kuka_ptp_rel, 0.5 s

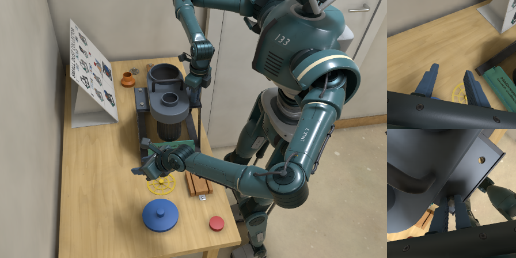R joints 84 35 -101 128 -104 84 139, 318 -99 224, 4 -3 -100, -70 -71 -1, 12. L joints 70 52 -95 97 -113 25 9, 550 153 186, 51 -51 -69, -71 -71 0, 45. Torso joints 492. Base. Camera 598 860 1084, -20 -67 -72, -97 22 6

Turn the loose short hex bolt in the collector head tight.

R: PTP_REL {A1 -0.87, A2 -0.01, A3 0.89, A4 -0.08, A5 -0.36, A6 0.86, A7 9.60}
R: GRIP(27.0)
L: PTP_REL {A1 0.01, A2 -0.01, A3 -0.01, A4 -0.04, A5 0.07, A6 -0.02, A7 -0.06}
